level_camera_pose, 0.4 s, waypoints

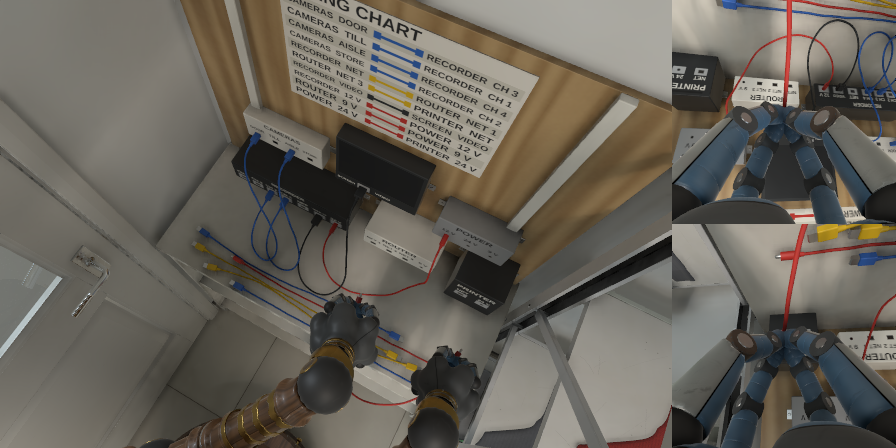R 254 1107 117, 33 82 48, -26 -41 87, 0, tips 0 -8 179, 9 0 180, 0 10 180, -10 1 179. L 42 998 207, 19 81 55, -86 41 -30, 0, tips 0 8 179, 9 0 180, 0 -9 180, -10 -1 180. Base. Camera 1264, 0 93 37, 100 0 0
R563777279533582548474459587000t500500500i500500500m500500500r500500500 L510750302519581555414541470000t500500500i500500500m500500500r500500500 B500500500

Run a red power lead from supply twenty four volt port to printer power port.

R575786290521587544463466587000t500531476i455500460m500455461r544499462 L528751304522587544409535476000t500468476i455500461m500546460r545501461
